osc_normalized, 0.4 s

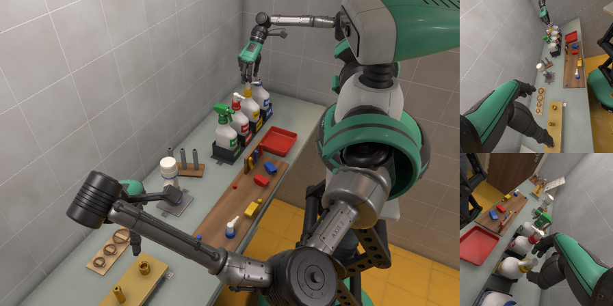R 391 -487 1078, 0 1 -100, 35 94 1, 37, tips 15 21 124, 25 72 125, 6 73 125, -10 40 64, -22 40 56. L 439 422 1259, 0 1 -100, -35 94 0, 96, tips 15 12 123, 21 -106 124, 4 -106 125, -13 -107 122, -28 -104 102. Base. Camera 156 784 1823, 19 -72 -67, -97 -24 -2

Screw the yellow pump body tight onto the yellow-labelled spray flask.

[0.066, 0.050, -0.001, 0.002, 0.006, 0.178, 0.08, 0.000, 0.000, 0.000, -0.001, 0.006, 0.001, 0.000, 0.000, 0.000, 0.000, 0.000, 0.000, 0.000, -0.001, 0.014, 0.000, 0.000, 0.000, 0.000, 0.000, 0.000, -1.00, 0.000, 0.000, 0.000, 0.000, 0.000, 0.000, 0.000, 0.000, 0.000, 0.000, 0.000, 0.000, 0.000, 0.000, 0.000, 0.000, 0.000, 0.000]
